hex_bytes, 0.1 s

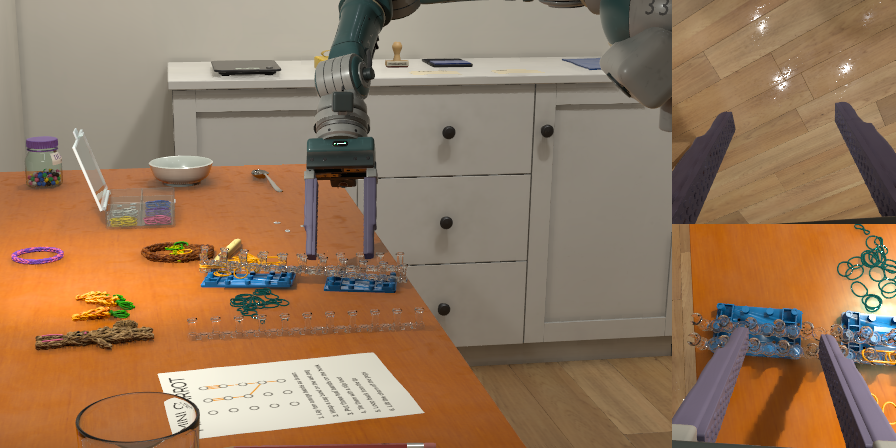R 6 357 1266, -1 78 -62, -100 4 8, 56. L 491 356 958, -5 100 -1, 25 3 97, 80. Camera 396, 0 25 97, 100 0 0

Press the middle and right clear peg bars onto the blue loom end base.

8008008008008008006CC800800800800800800000
